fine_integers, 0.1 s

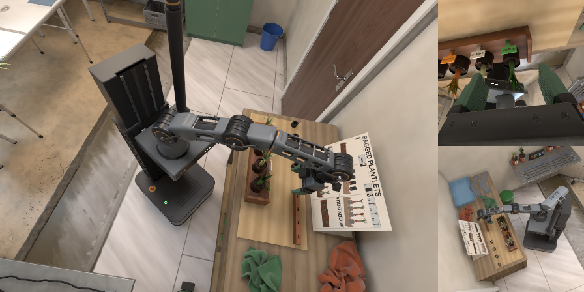R 587 188 240, -26 -16 -95, 55 -84 -1, 80. Base. Camera 468 -260 965, -25 41 -88, 74 67 11
58676,18769,24014,28972,8653,-4628,8020,0,0,0

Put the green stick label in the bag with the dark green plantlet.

done
